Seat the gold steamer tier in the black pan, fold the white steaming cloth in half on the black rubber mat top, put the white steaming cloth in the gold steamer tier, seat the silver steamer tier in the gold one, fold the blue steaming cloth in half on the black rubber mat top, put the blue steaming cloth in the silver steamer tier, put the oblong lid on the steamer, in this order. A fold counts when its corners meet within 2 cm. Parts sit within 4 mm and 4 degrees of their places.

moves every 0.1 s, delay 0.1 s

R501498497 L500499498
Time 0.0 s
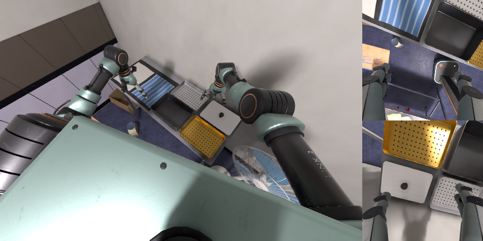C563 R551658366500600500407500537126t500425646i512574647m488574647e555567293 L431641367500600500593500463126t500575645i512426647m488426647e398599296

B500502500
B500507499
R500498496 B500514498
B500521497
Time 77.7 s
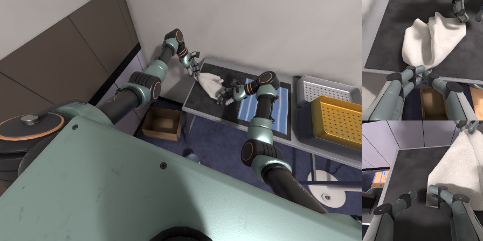C564 R552641353433573516530507595023t500479646i512519647m488519646e563606267 L521635398554584491469510405000t500507645i512497645m488497647e461585325

hold
R497502493499500501500 L497499493500500500500
R495502487 L497499490
R493503483500500501500m500499501 L497500487499500500500
R491502481500499502500 L496499486
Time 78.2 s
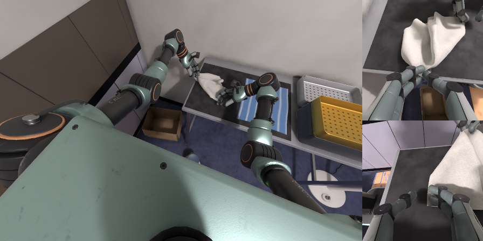C564 R551641350433572516531507595024t500479646i512519647m488521646e561609263 L520635396553584491469509405000t500507645i512497645m488497647e461588323

R490503478 L496500485499501500500
R490503478499499502500m500495499 L496500486
R490504478499499502500 L497500487499500500500
R491504479499499502500m500493499 L497500487499500500500
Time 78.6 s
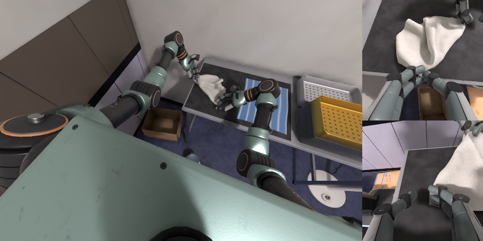C564 R549640342431570517530507595025t500479646i512519647m488523648e559614257 L520635391552584489468508406000t500507645i512497645m488497647e460594320

R490504479499499502500m500493498 L497500487499501500500
R490503479498499502500m500492498 L497500487
R491503481498499502500m500491498 L497500489499500500500
R493503485499499502500 L497500491
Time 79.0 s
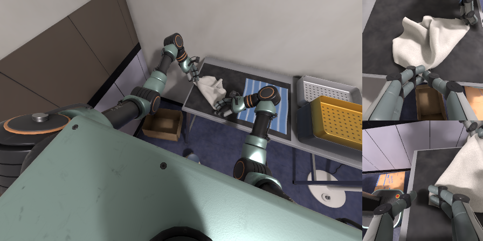C564 R546640335429568516529508595024t500479646i512519647m488521647e556618250 L519635386552585488467507406000t500507645i512497645m488497647e459598317

R495503491
R496502495m500494499
R497498497
R497492498 L498500498
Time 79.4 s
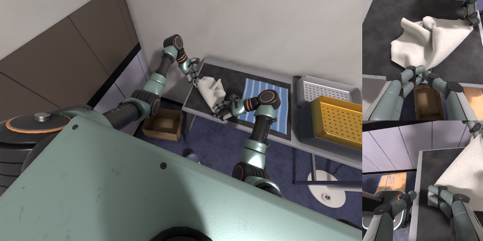C564 R545640332428568516529508595022t500479646i512519647m488518647e556619249 L519635385552585487467506406000t500507645i512497645m488497647e459599316

R499483502499500499500m500497499
R502479507499500496500m500503500
R507481516499500492500m500505501
R512487525497501488500
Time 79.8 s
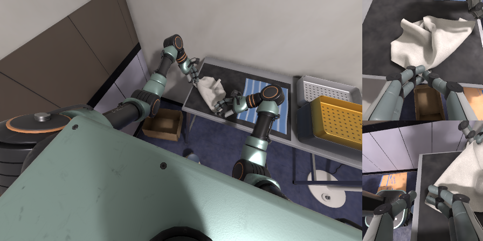C564 R546633334431571515529508595021t500479646i512519647m488515646e556616255 L519635385552585487467506406000t500507645i512497645m488497647e459599316

R516491532497502484500
R518493535497502482500
R518493534497502483500
R518493535497501483500
